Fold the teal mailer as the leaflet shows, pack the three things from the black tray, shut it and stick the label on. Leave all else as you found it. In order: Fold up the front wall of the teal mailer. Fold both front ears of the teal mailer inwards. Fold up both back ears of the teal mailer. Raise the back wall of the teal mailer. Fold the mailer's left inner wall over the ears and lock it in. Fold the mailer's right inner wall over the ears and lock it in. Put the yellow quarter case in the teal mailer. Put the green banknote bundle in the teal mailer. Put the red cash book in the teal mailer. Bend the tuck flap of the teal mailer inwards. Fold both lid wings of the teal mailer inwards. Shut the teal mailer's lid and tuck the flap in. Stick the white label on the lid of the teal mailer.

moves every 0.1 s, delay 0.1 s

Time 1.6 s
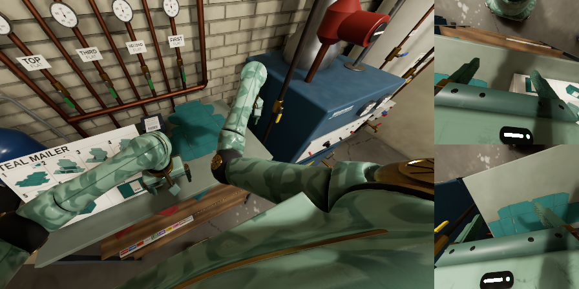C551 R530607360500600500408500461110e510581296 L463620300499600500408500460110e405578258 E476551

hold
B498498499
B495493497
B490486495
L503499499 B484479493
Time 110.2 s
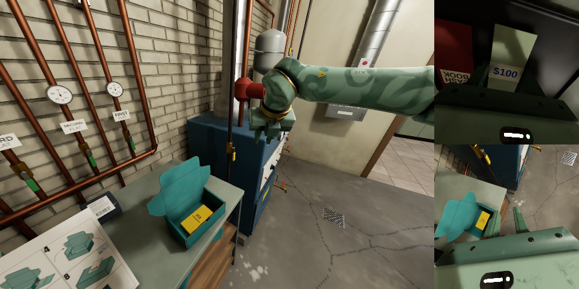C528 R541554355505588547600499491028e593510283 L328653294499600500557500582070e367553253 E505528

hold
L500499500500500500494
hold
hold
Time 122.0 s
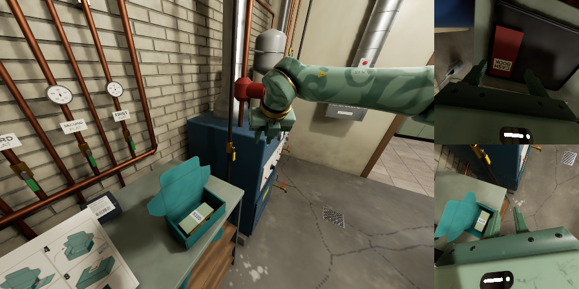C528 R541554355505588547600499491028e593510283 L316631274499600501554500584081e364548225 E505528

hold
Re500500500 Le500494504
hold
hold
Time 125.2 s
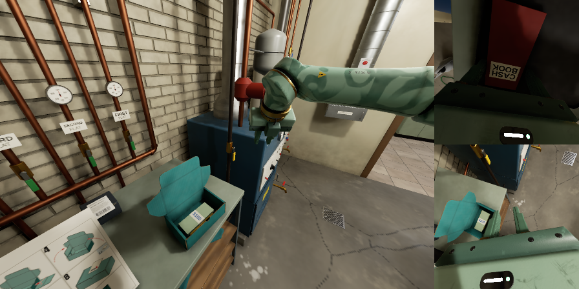C528 R541554355505588547600499491028e593510283 L324653270499600500548500588085e363548235 E505528

L500500500500500500493
L500500500
L500499500500500500493
hold
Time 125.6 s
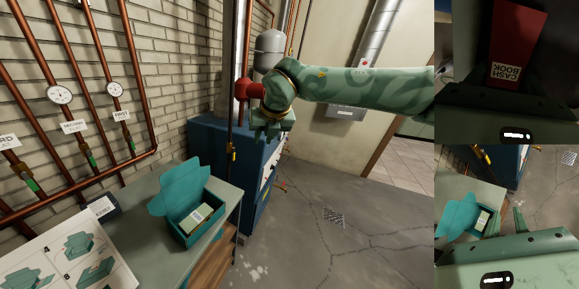C528 R541554355505588547600499491028e593510283 L324653270499600500548501588074e364548235 E505528

L500499499500500500493
hold
L500497500
L500484502500500500504
L499472503
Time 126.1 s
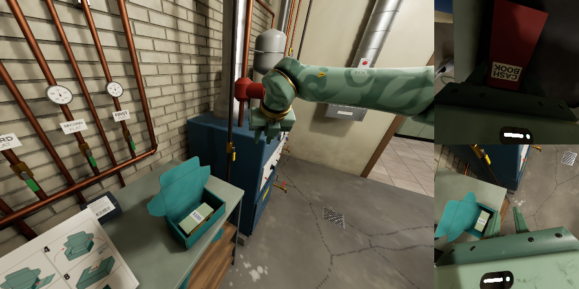C528 R541554355505588547600499491028e593510283 L324650270499600500548501588073e363547233 E505528

L499477501
L500491500
hold
hold
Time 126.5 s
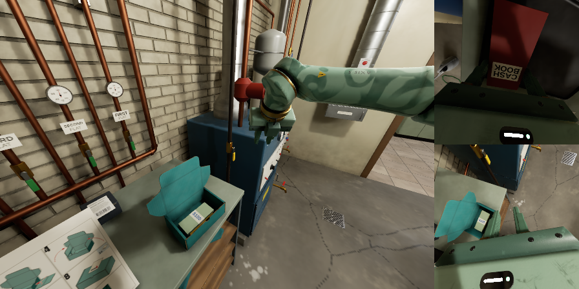C528 R541554355505588547600499491028e593510283 L323644271499600500548500588073e363545230 E505528

hold
hold
L509494526500501500500
L519490552500503500500
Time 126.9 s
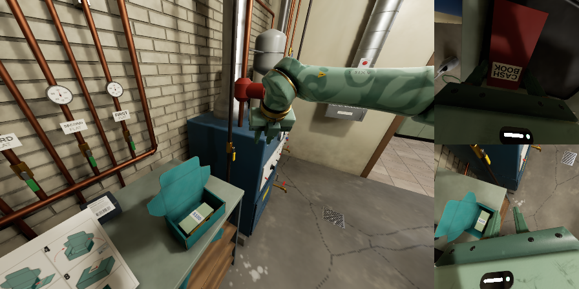C528 R541554355505588547600499491028e593510283 L324643275499600500548500587073e363545232 E505528

L525486560500504500500
L528482555500504500500
L532476549500504500500
L534471544501505500500
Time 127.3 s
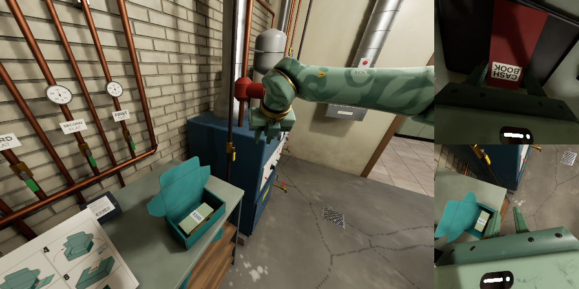C528 R541554355505588547600499491028e593510282 L335637296499600500553501585073e364547239 E505528

L535465542501507500500
L534461541500507500500
L533457537500507500500
L532455533500509500500
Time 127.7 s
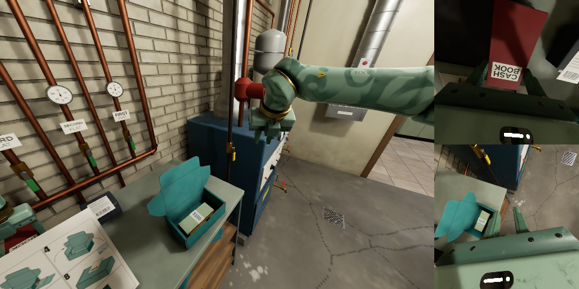C528 R541554355505588547600499491028e593510283 L351619316498600500562501579073e365546247 E505528

L533451527500511499500
L535448521500513499500
L537448518499514500500
L539452516499514500500e506489519
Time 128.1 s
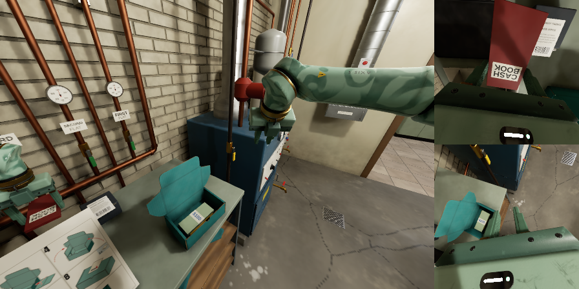C528 R541554355505588547600499491028e593510283 L364600326499600501574500568073e366545252 E505528

Re500498499 L544458515500518500500e507487520
L549464514500523500500
L554469513499525500500
L559472511499526499500
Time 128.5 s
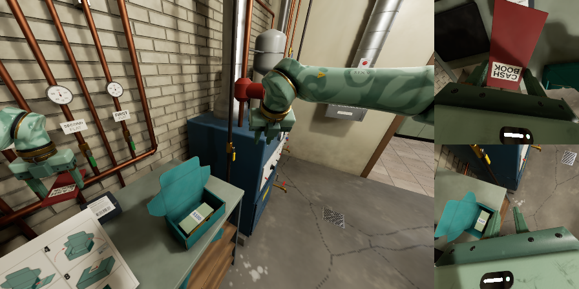C528 R541554355505588547600499491028e593509283 L387581333498600500592501539073e371539264 E505528

L562477509499527499500
L563484506500526499500
L565492504500525500500
L565500502500522500500
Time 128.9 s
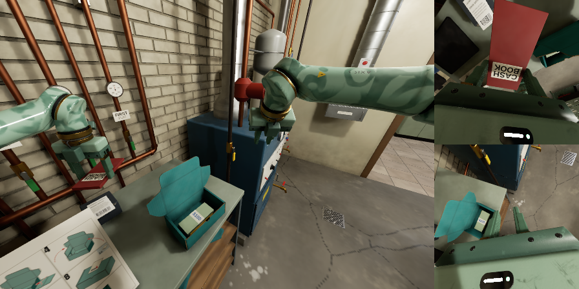C528 R541554355505588547600499491028e593509283 L415574336498600500600502500073e379535276 E505528

L567504499500521499500
L570506497500521499500
L568508496499520499500
L565510496499520499500
